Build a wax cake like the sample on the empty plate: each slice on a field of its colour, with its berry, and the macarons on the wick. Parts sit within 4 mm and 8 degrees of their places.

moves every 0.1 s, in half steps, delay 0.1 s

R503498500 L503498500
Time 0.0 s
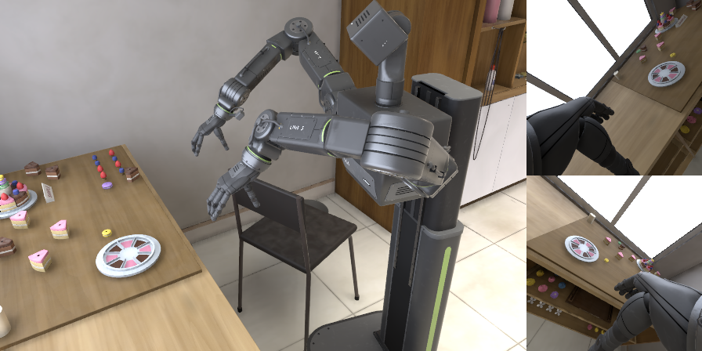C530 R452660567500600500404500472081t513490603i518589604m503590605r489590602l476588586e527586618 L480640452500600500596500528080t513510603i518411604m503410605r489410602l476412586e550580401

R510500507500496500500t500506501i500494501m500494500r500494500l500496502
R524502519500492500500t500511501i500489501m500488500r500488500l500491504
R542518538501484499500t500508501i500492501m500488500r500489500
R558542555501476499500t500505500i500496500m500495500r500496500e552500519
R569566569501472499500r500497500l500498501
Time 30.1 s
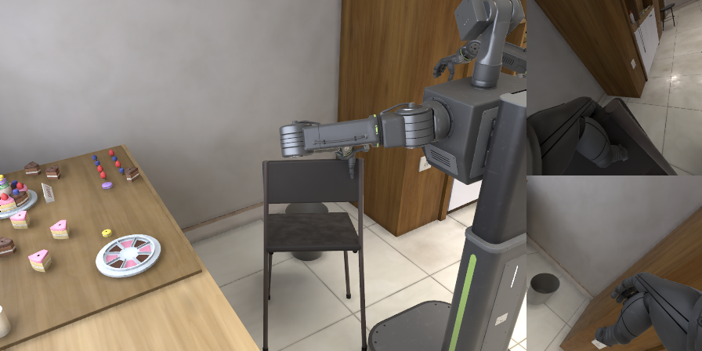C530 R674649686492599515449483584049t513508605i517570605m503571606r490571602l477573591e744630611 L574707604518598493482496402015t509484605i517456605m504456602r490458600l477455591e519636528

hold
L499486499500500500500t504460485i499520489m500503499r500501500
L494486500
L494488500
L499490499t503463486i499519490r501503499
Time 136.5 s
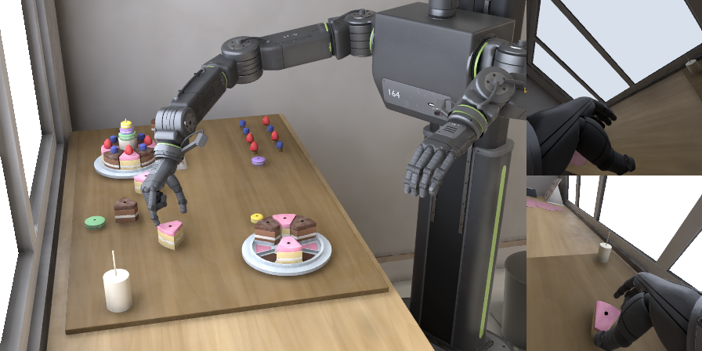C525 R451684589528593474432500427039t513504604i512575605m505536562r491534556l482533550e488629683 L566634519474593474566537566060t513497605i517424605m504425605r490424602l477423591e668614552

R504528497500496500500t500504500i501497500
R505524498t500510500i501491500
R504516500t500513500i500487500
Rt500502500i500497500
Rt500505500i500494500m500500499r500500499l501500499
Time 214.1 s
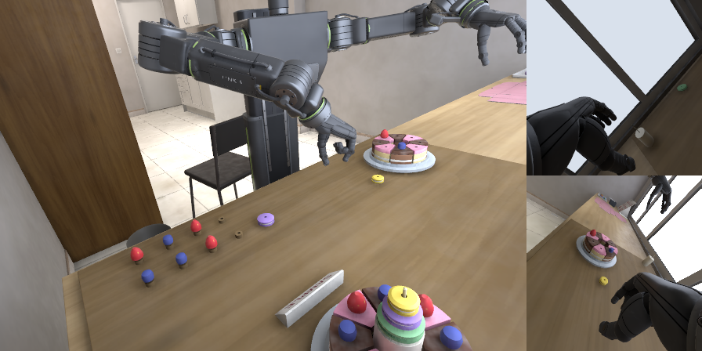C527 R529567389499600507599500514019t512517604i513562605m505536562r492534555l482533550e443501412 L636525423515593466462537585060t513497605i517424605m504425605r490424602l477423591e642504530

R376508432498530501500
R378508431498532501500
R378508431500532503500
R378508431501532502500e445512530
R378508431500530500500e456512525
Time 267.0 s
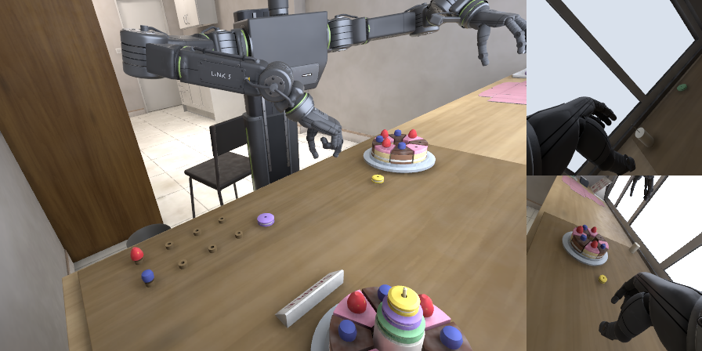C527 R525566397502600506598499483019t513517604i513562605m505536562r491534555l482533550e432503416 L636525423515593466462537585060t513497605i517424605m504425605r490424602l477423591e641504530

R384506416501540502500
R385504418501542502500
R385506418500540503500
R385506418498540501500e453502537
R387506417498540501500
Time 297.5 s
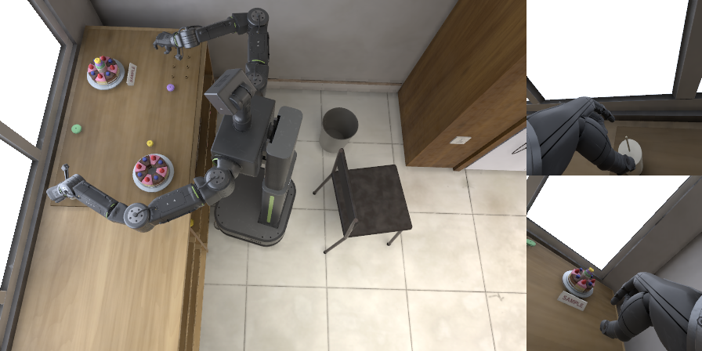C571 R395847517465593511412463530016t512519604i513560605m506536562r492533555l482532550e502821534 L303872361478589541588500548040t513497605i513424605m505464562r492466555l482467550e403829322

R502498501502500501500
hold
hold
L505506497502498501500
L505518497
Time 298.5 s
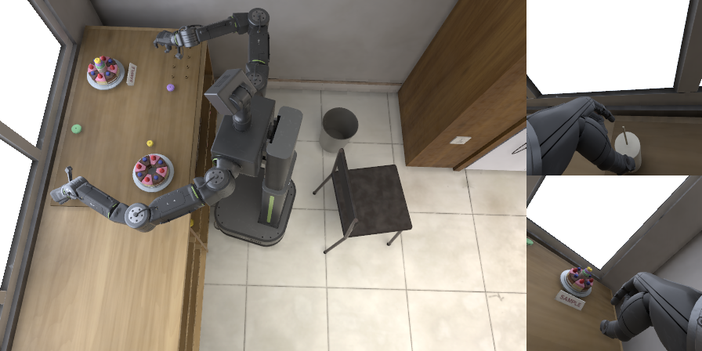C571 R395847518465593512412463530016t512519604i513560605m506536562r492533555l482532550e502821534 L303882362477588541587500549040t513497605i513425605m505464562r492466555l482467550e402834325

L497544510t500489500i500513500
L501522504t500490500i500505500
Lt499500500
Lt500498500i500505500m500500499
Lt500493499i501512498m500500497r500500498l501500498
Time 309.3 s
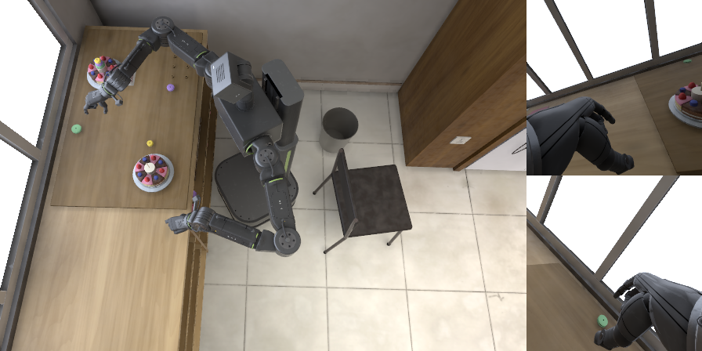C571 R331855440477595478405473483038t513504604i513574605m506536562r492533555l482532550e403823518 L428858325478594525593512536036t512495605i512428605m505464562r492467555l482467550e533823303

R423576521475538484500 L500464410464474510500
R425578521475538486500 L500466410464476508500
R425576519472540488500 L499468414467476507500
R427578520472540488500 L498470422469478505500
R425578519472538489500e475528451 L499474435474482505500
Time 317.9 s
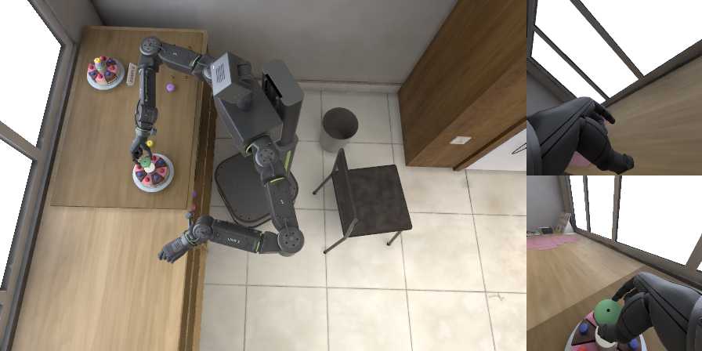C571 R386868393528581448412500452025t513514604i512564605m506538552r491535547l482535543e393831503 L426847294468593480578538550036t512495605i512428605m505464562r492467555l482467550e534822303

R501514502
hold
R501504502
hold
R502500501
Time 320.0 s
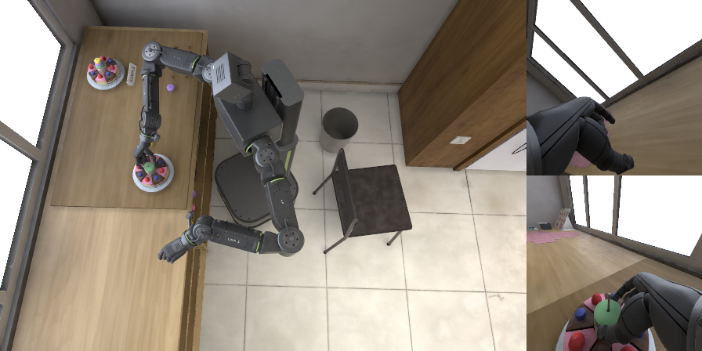C571 R386882393528581448412500452029t513511605i513567605m506538552r491535547l482535543e394838502 L426847294468593480578538550036t512495605i512428605m505464562r492467555l482467550e534822303

Ri500505500m500499504r500500502l500500502
Rm500499505r500499505l500499503
Rm500500505r500499504l501498505
R501498502m500500505
R501484502m500500505r500500502l500500502
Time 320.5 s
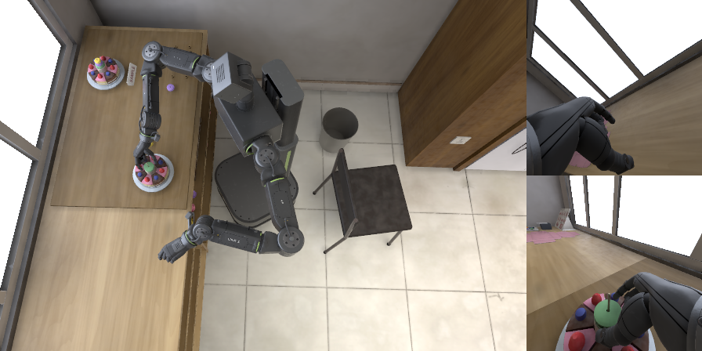C571 R386882393528581448412500452035t512507605i513572605m506537558r491534552l482533547e394838502 L426847294468593480578538550036t512495605i512428605m505464562r492467555l482467550e534822303

R502466507t500501500i500499500m500499504r500500504l500500503
R503454532502498501500t500505500i500496500r500500503l500500502e508464530
R506454569504494501500t500501500i500499500
R508472605504492501500
R509494628506490502500
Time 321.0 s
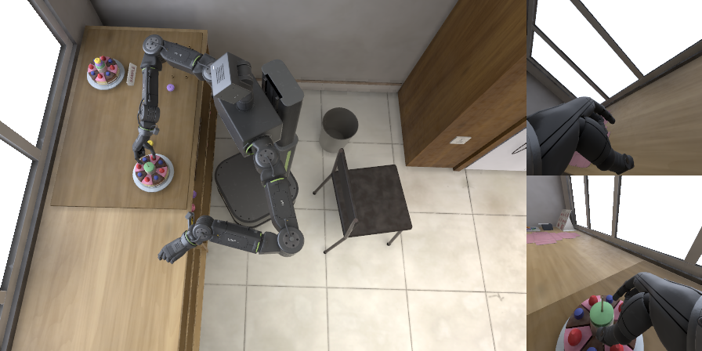C571 R387874402529582450414500450031t512509605i513570605m506536562r491534555l482533550e398831511 L426847294468593480578538550036t512495605i512428605m505464562r492467555l482467550e534822303

R510514639506490502500
R512522641505490504500
R512524641505490504500
R512524641505490504500
R512524641505490504500
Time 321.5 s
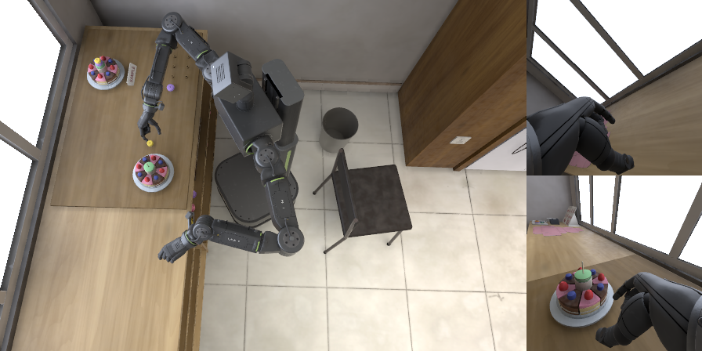C571 R389878432530584455417500444032t512508605i513570605m506536562r491534555l482533550e420824534 L426847294468593480578538550036t512495605i512428605m505464562r492467555l482467550e534822303

R512524641505490504500e613466561
R512524641505490504500e609472547
R509524643507490504500e606482538
R509524643507490504500
R511524643505490504500
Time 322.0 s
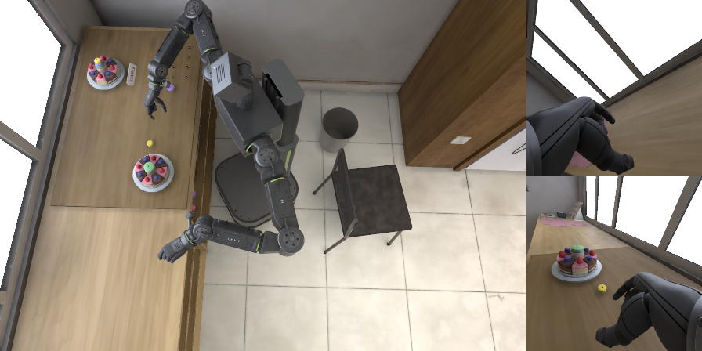C571 R391883462531587461421500438032t512508605i513570605m506536562r491534555l482533550e443818544 L426847294468593480578538550036t512495605i512428605m505464562r492467555l482467550e534823303

R512522641505490504500
R512524641505490504500
R512524639505490504500
R512524635505490504500
R511526616506492502500
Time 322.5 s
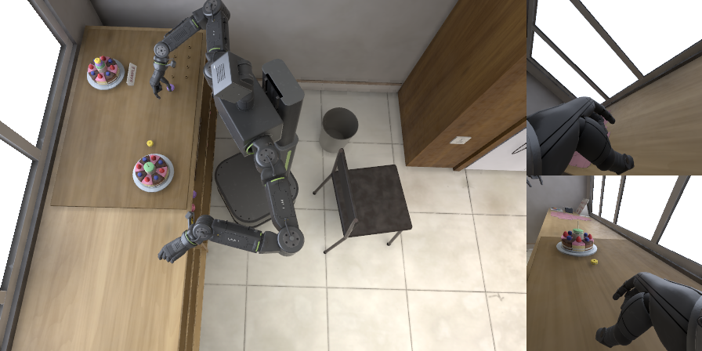C571 R393888489530589465425499434032t512508605i513571605m506536562r491534555l482533550e457820546 L426846294468593480578538550036t512495605i512428605m505464562r492467555l482467550e533823303

R509528595506492502500
R506528562
R504526537
R502518515
hold
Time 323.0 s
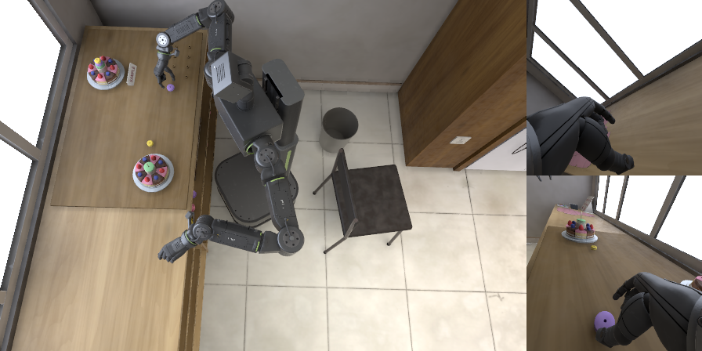C571 R394894505531590468428500431032t512508605i513571605m506536562r491534555l482533550e462823546 L426846294468593480578538550036t512495605i512428605m505464562r492467555l482467550e533823303

hold
R502500501
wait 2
R502508499
R502518499499500502500
R503528497
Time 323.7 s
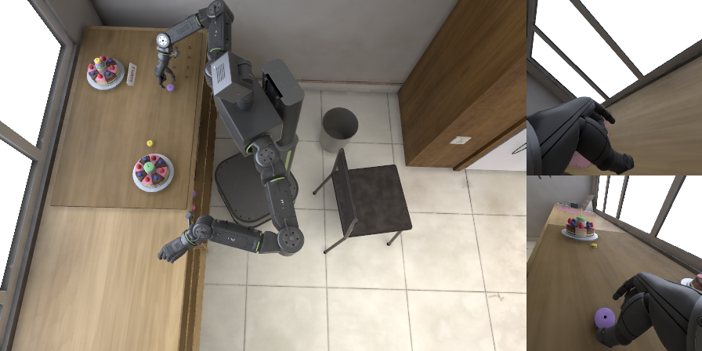C571 R394896505531590469428500430032t512508605i513571605m506536562r491534555l482533550e461824546 L426846294468593480578538550036t512495605i512428605m505464562r492467555l482467550e533823303

R505532497t500501500i500499500
R505526497t500507500i500493500
R505518497t500511500i500488500
R502510499t500511500i500488500
Rt500502500i500497500
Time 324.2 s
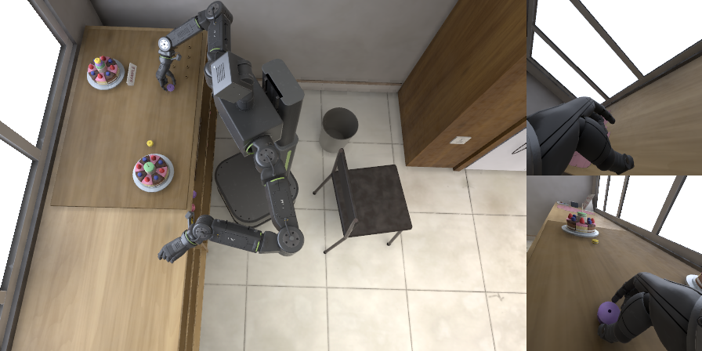C571 R395901505530590468428500431020t512516605i512561606m506536562r491534555l482533550e460826546 L426846294468593480578538550036t512495605i512428605m505464562r492467555l482467550e533823303

Rt501506499i501494499m500500499r500500499l500500499
Rt501510497i502489497m500500497r500500497l500500498
Rt501512497l501500498
Rt500513497i501488497m500500497l501500498
Rt500513498m500500497r500500498l501501498
Rr500500498
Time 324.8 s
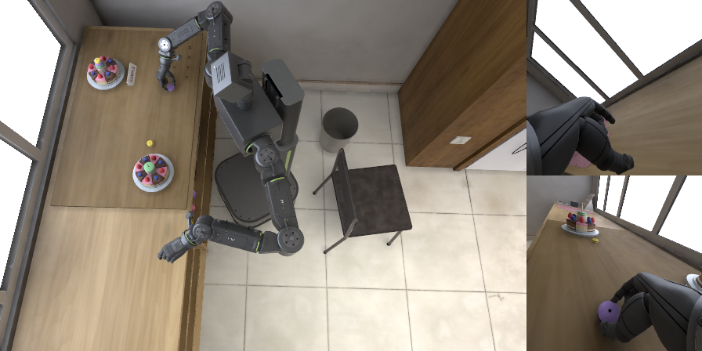C571 R395901505530590469428500431018t513517604i513560605m506537558r492533552l482533547e460826546 L426846294468593480578538550036t512495605i512428605m505464562r492467555l482467550e533823303

Rm500500497r500500498l500500498
R502498499
R502488494m500500497r500500498l500500498
R502474488
R498462458
R494454423m500501499r500501499l500501499
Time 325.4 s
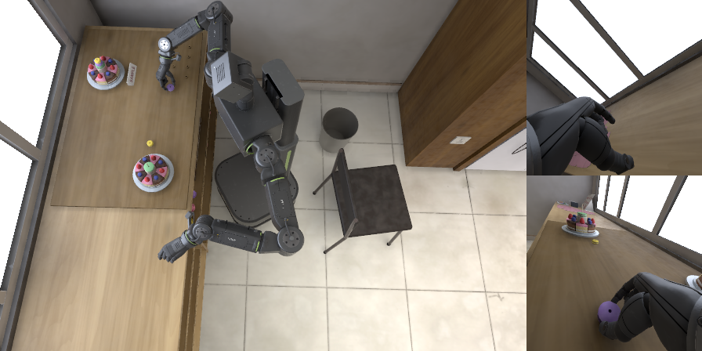C571 R395900504530590469428500431018t512517604i512560605m506537554r492533549l482534545e460825546 L426846294468593480578538550036t512495605i512428605m505464562r492467555l482467550e533823303

R492452393e473482498
R490454380
R489454376
R490454374r500501499l500500499
R490454374
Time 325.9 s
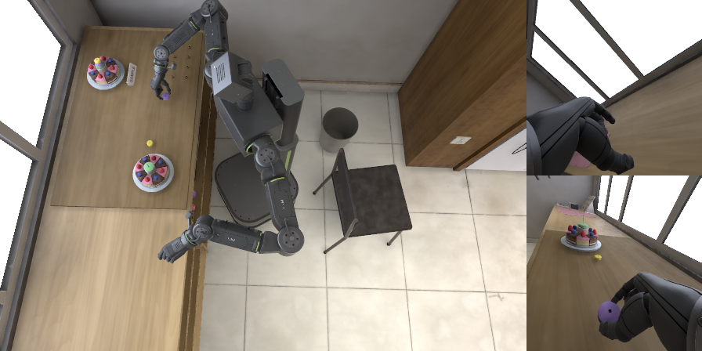C571 R392889480530590469428500430019t512517604i512560605m506537553r492534548l482535544e451820546 L426847294468593480578538550036t512495605i512428605m505464562r492467555l482467550e533822303

R492454374
R492454374
R492454374
R490454374
R490454374
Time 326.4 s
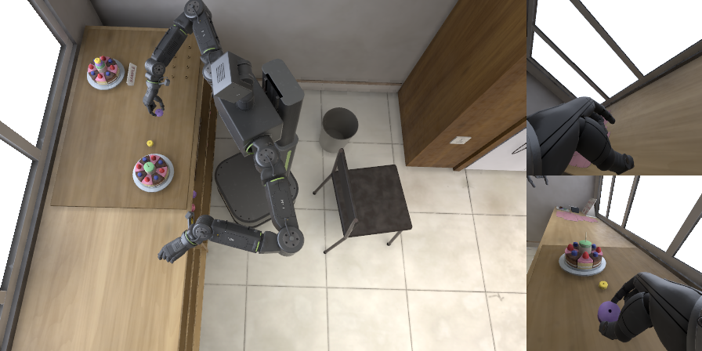C571 R390880453530590469428500430019t512517604i512560605m506538553r492535547l482535543e432820540 L426847294468593480578538550036t512495605i512428605m505464562r492467555l482467550e533822303

R490454374
R490454374
R490454374
R489452376
R489454376e404510404
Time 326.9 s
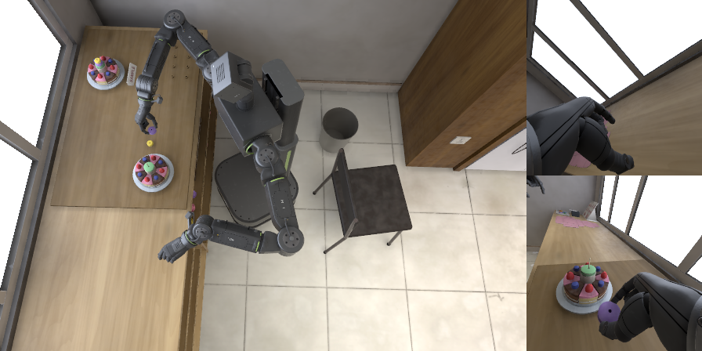C571 R387870425531590469428500430019t512517604i512560605m506538553r492535547l482535543e410825526 L426847294468593480578538550036t512495605i512428605m505464562r492467555l482467550e534822303

R491454376e409502391
R493462379e420500390
R493472385e432498392
R494492402
R494512423
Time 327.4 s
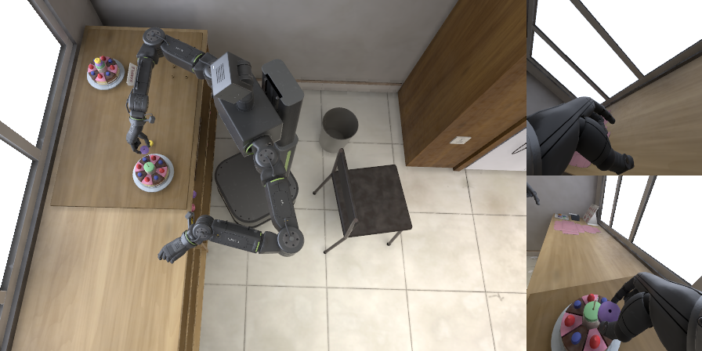C571 R385862401530590469428500430019t512517604i512560605m506538553r492535547l482535543e395826507 L426846294468593480578538550036t512495605i512428605m505464562r492467555l482467550e534822303

R496524451
R499526477
R500518494
R500508500
hold
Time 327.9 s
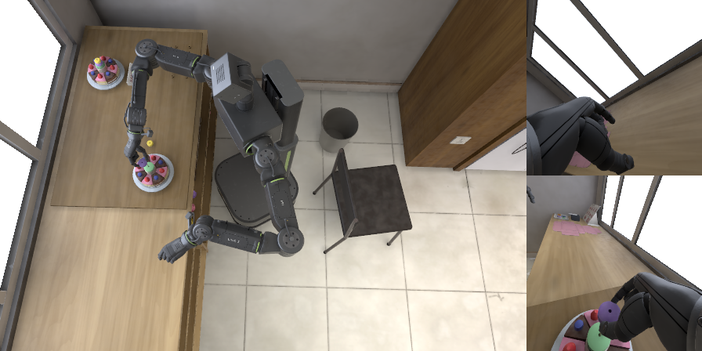C571 R384866390530590469428500430019t512517604i512560605m506538553r492535547l482535543e390828496 L426847294468593480578538550036t512495605i512428605m505464562r492467555l482467550e534823303

hold
hold
R505500506
R508502509
R510504509499500498500
R512506510
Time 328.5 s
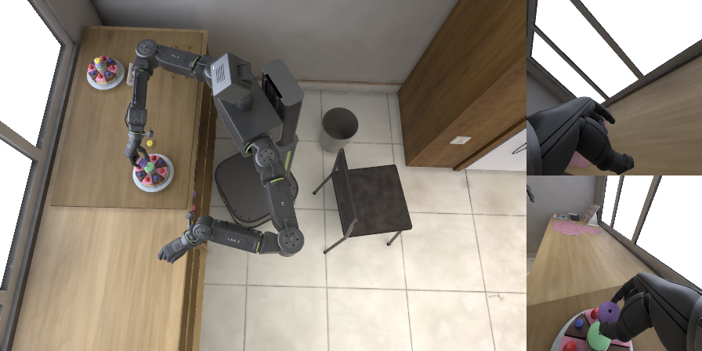C571 R385867391530590468428500430019t512517604i512560605m506538553r492535547l482535543e391828497 L426847294468593480578538550036t512495605i512428605m505464562r492467555l482467550e534823303

R512506510
R508508507
R505510506
R503512503
R503512503
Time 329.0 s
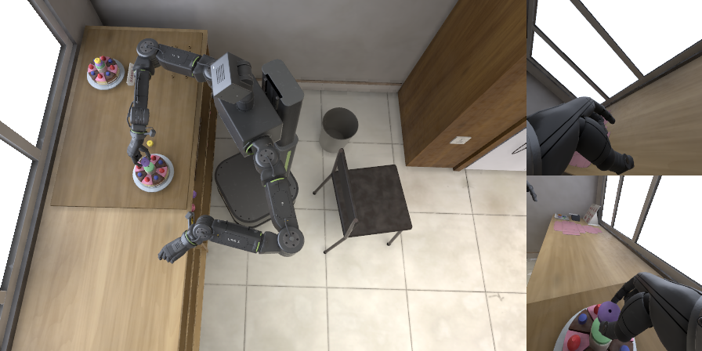C571 R386869392531589468428500430019t512517604i512560605m506538553r492535547l482535543e391829498 L426847294468593480578538550036t512495605i512428605m505464562r492467555l482467550e534823303

R501514502
R501510502
hold
hold
hold
R502510501
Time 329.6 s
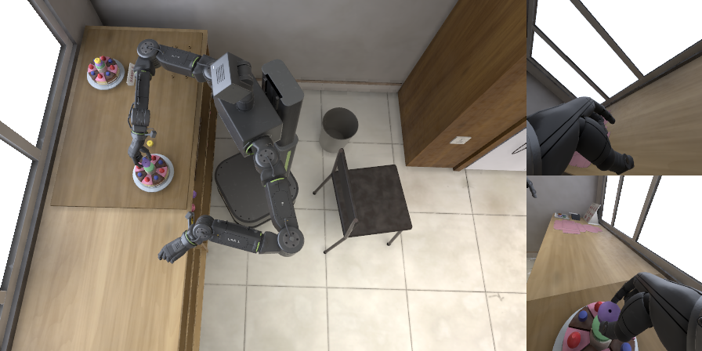C571 R386871392531589468428500430019t512517604i512560605m506538553r492535547l482535543e391830498 L426847294468593480578538550036t512495605i512428605m505464562r492467555l482467550e534823303

R502522501
R502532501
R501534502
R501528502
R501520502t501510498i501491498r500501500
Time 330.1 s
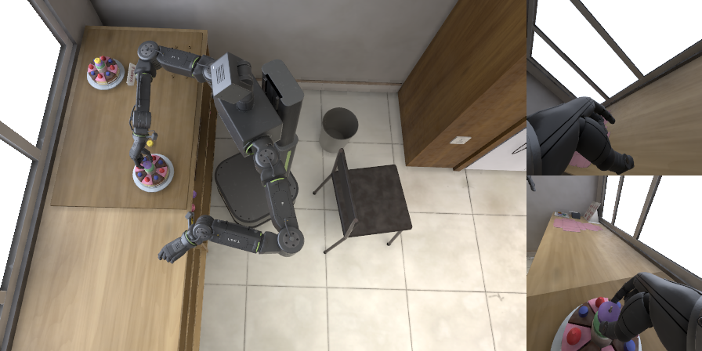C571 R386877392531589468428500430019t512517604i512560605m506538553r492535547l482535543e392833498 L426847294468593480578538550036t512495605i512428605m505464562r492467555l482467550e534823303

Rt500503500i500497500
Rt500499500i500501500r500499500
Rt500499500i500501500r500499500
Rt500498500i500502500
Rt500498500i500502500
Rt500495500i500505500m500500501r500500501l500500501
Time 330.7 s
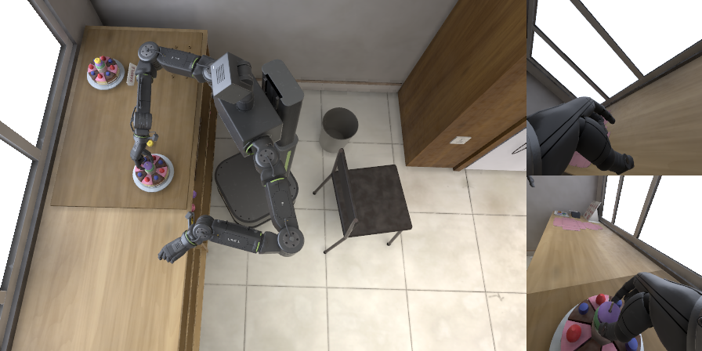C571 R386878392531589468428500430022t512515605i512563605m506538553r492535547l482535543e392833498 L426847294468593480578538550036t512495605i512428605m505464562r492467555l482467550e534823303

Rm500499505r500498502l501498502
Rm500499506r500499505l501499504
Rt500499500m500499506r500499504l500499503
Rm500500505l500500502
R501484502r500500502l500500501
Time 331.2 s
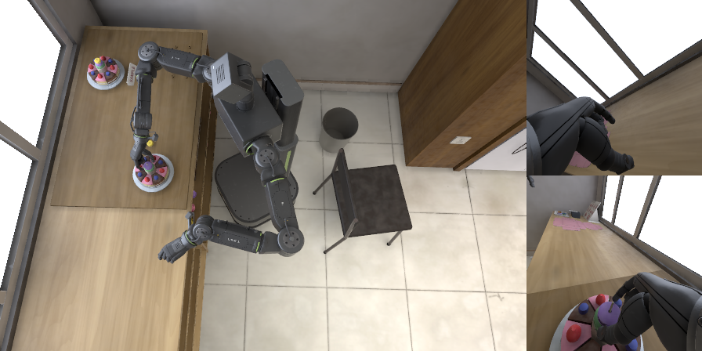C571 R386878392531589468428500430028t512511605i512567605m506536560r492533552l482533546e392833498 L426847294468593480578538550036t512495605i512428605m505464562r492467555l482467550e534823303

R500468508t500501500l500500501
R495454530503494503500r500500502l500500501
R489456557507488506500l500500501
R487486579508484509500r500500502l501500503
R484524589509482511500e534486567
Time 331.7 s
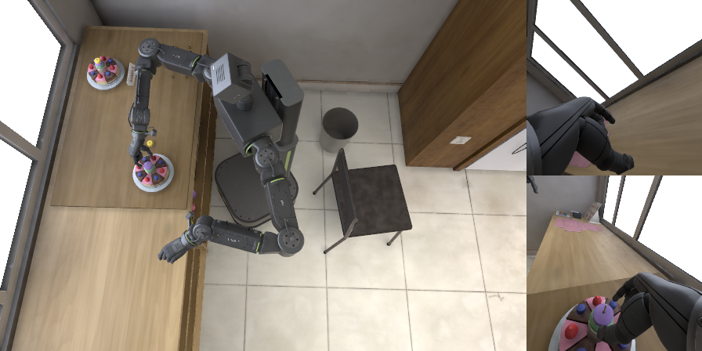C571 R385871398530591471431500428028t512511605i512567605m506536562r492533554l482533548e394829505 L426847294468593480578538550036t512495605i512428605m505464562r492467555l482467550e534823303

R482558595509480511500l500500501
R481574597511480512500
R482578595509480511500
R484574589509482511500
R487566578507484511500l500500501
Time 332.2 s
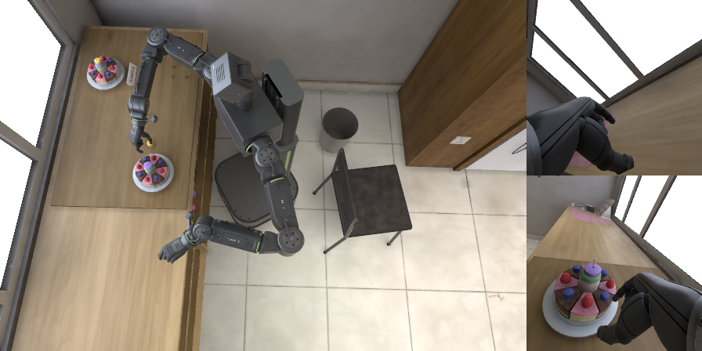C571 R381884418526595481442500419028t512511605i512567605m506536562r492533555l482533550e403829518 L426847294468593480578538550036t512495605i512428605m505464562r492467555l482467550e534822303

R490554562506488508500
R494540540505492506500
R498528520
hold
R501506502
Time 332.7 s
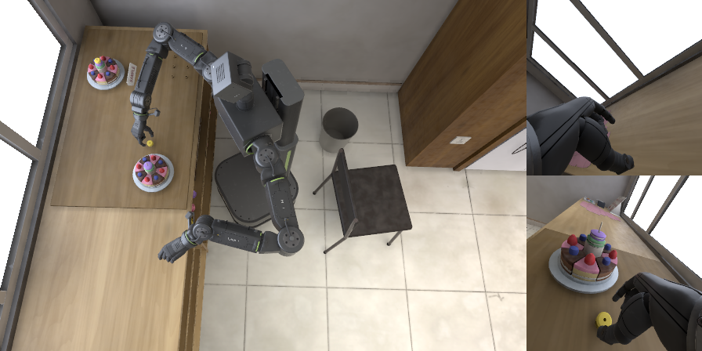C571 R379894428523596486448500415028t512511605i512567605m506536562r492533555l482533550e406830521 L426847294468593480578538550036t512495605i512428605m505464562r492467555l482467550e534822303

hold
hold
hold
R500508500499498502500
R500520500
R499528502
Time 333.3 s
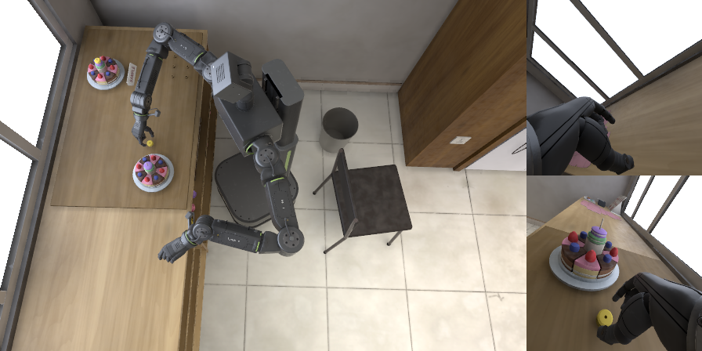C571 R379896428522597487448500414028t512511605i512567605m506536562r492533555l482533550e406831521 L426847294468593480578538550036t512495605i512428605m505464562r492467555l482467550e534822303

R500530500t500503500i500497500
R502524501t500508500i500492500
R502516501t500512500i500488500
Rt500512500i500488500
R502502501t501503499i501496499l501500499
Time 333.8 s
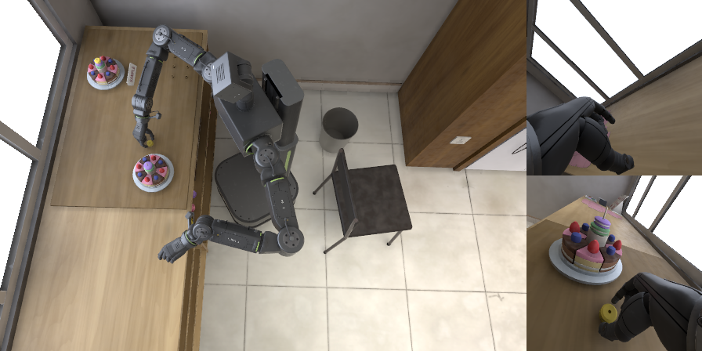C571 R379901428522597487449500414015t512520605i512558605m506536562r492533555l482533550e405832520 L426847294468593480578538550036t512495605i512428605m505464562r492467555l482467550e534822303

Rt501506498i502493498m500500498r500501498l501500498
Rt501511497i502489497m500500497r500500497
Rl500500498
Rt501512497i501489497m500500497r500500498l500500498
Rm500500497r500500498l500500498
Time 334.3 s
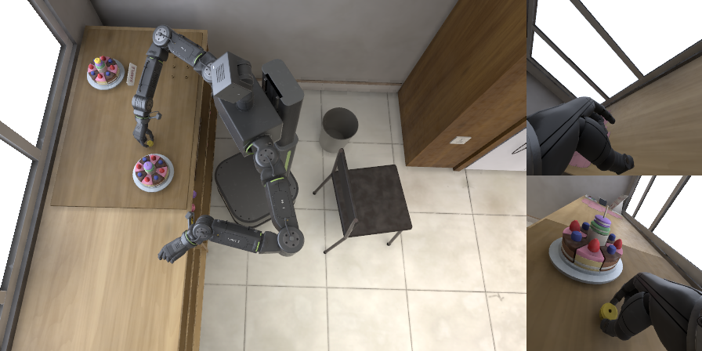C571 R379901428522597487449500414013t513521604i513557605m506537559r492534552l482533548e405832520 L426847294468593480578538550036t512495605i512428605m505464562r492467555l482467550e534822303

Rr500500498l500500498
Rm500500497r500500498
R502496501r500500498l500501498
R501486496
R503468489m500500498r499501498l500501498
R505444468
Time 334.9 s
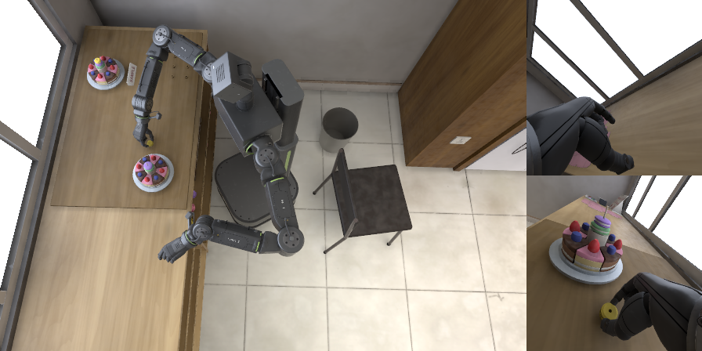C571 R379900428522597487449500414012t513522604i513557605m506537555r492534549l482534545e405832520 L426847294468593480578538550036t512495605i512428605m505464562r492467555l482467550e534822303

R509422448
R512404433m500501499r500501499l500501499e469484464
R512398424e463480456
R513396422e461472451
R513396422e460476444
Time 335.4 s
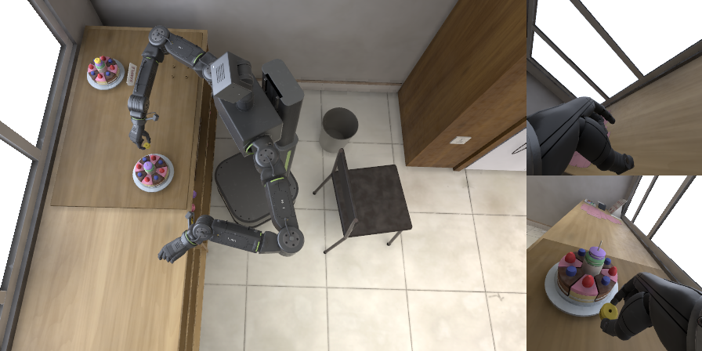C571 R380882416522597487449500414013t513522604i513557605m506538553r492535548l482535543e399828513 L426847294468593480578538550036t512495605i512428605m505464562r492467555l482467550e534823303

R514398427e462474438
R513406429e463472435
R513430429
R513460429
R511490434r500501499
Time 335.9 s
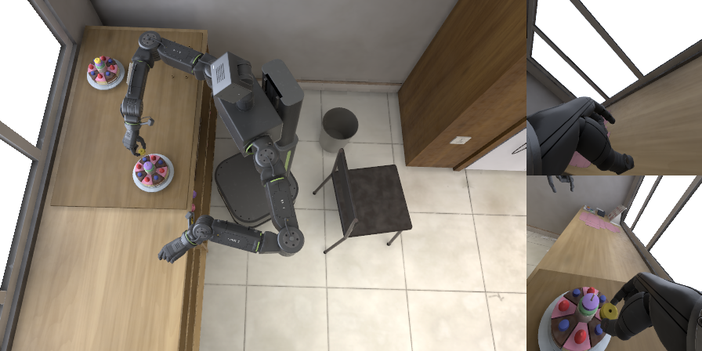C571 R383863399522597487449500414013t513522604i513557605m506538553r492535547l482535543e391823499 L426847294468593480578538550036t512495605i512428605m505464562r492467555l482467550e534823303

R508514444
R507522462
R506522481
R504514495
hold
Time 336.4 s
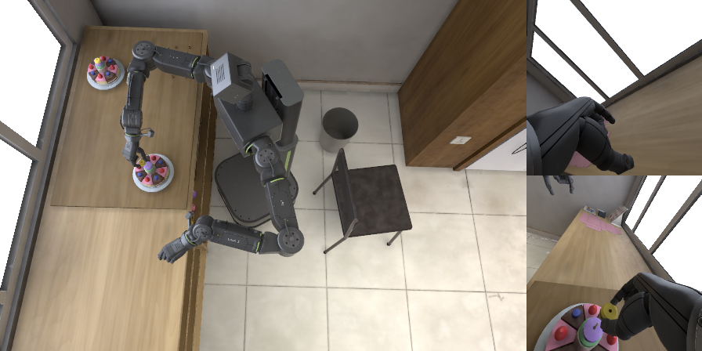C571 R384866390522597487449500414013t513522604i513557605m506538553r492536547l482535543e389825491 L426847294468593480578538550036t512495605i512428605m505464562r492467555l482467550e534823303

hold
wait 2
R503500503
R507502506
R510502509
R512504510501500498500
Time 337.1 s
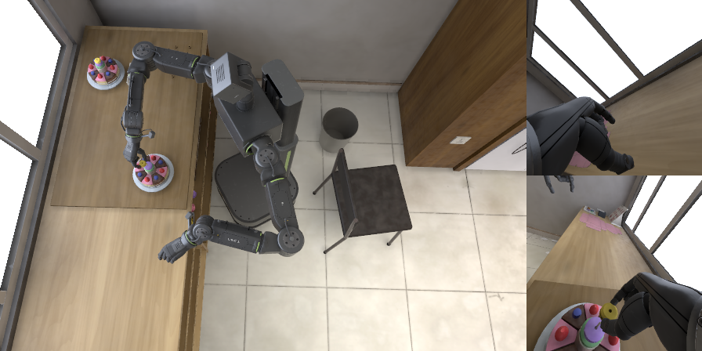C571 R385867390522597487449500414013t513522604i513557605m506538553r492536547l482535543e389825492 L426847294468593480578538550036t512495605i512428605m505464562r492467555l482467550e534823303

R512504510
R510504509
R506506508
R505510506
R503512503
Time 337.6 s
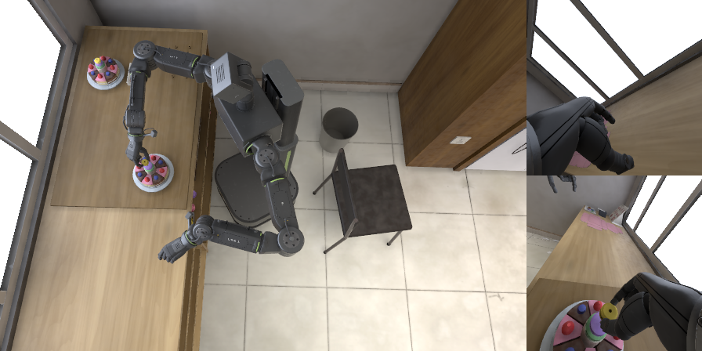C571 R386868392523596487449500414013t513522604i513557605m506538553r492536547l482535543e389826493 L426847294468593480578538550036t512495605i512428605m505464562r492467555l482467550e534823303

R501514502
R501512502
R501508502
hold
hold
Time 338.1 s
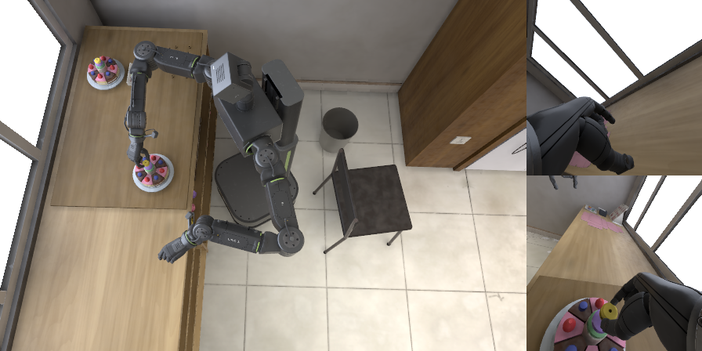C571 R386871392523596487449500414013t513522604i513557605m506538553r492536547l482535543e389827493 L426847294468593480578538550036t512495605i512428605m505464562r492467555l482467550e534823303

hold
R501508502
R501518502
R501522502
R502518501t501508498i501491498
R502510501t500503500i500497500
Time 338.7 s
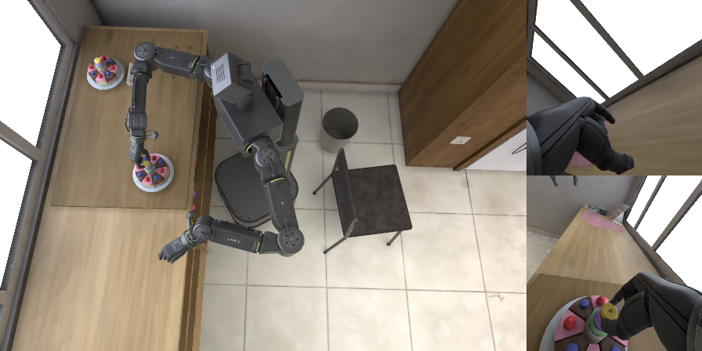C571 R386873392523597487449500414013t513522604i513557605m506538553r492536547l482535543e389828493 L426847294468593480578538550036t512495605i512428605m505464562r492467555l482467550e534823303

Rt500499500i500501500
Rt500499500i500501500
R501500502t500498500i500502500
Rt500498500i500502500
Rt500496500i500504500
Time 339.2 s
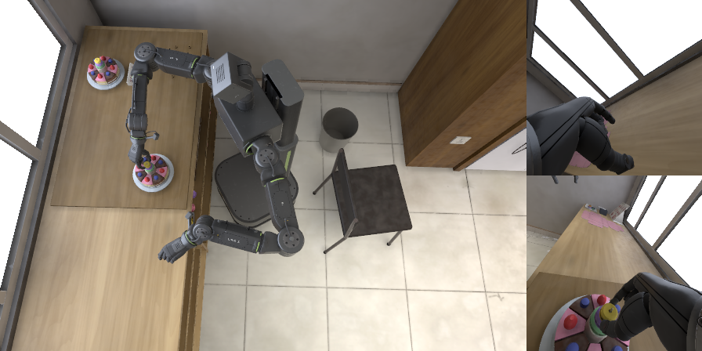C571 R387875392523596487449500414017t512519604i512559605m506538553r492536547l482535543e389829493 L426847294468593480578538550036t512495605i512428605m505464562r492467555l482467550e534823303

Rm500499503r500500501l500499502
Ri500503500m500499506r500499503
Rm500499506r500498506l501498505
R499496502m499500505r500499504l500499503
R499482502m499500504l500500503
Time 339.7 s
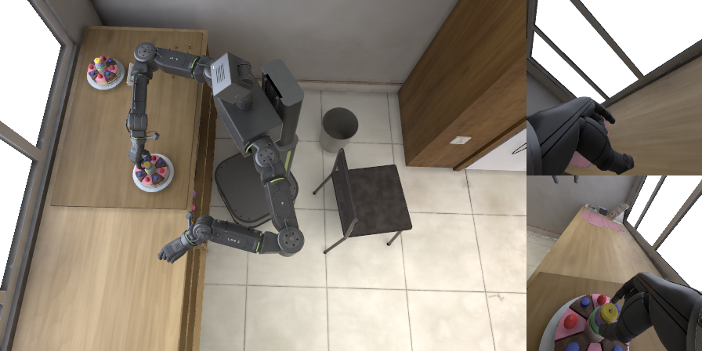C571 R387875392523596487449500414021t512516604i512563605m506536559r492534551l482534546e389829493 L426847294468593480578538550036t512495605i512428605m505464562r492467555l482467550e534823303

R498466508r500500502l500500501
R485452529501502504500m500500502l500500501
R469446553504502507500l500500501e514470544
R451444579507500512500r500500502e522466559
R443448593509500513500e529472569
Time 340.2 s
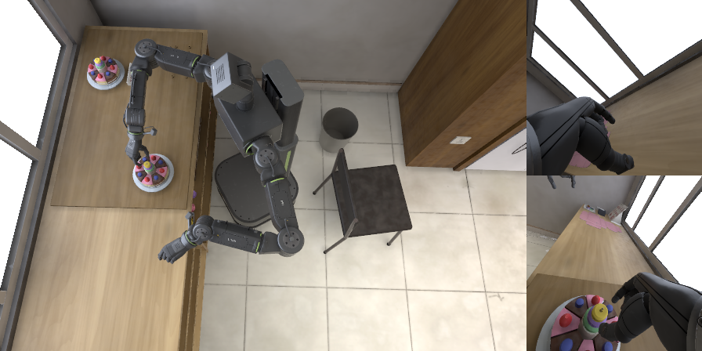C571 R383867397520597488448500415022t512516604i512564605m505536562r492534554l481534549e391824500 L426847294468593480578538550036t512495605i512428605m505464562r492467555l482467550e534822303

R439452599508500515500l501499501e534480567
R443454593509500513500e534480560
R451460579507500512500
R462468564505500510500
R474478544504500507500
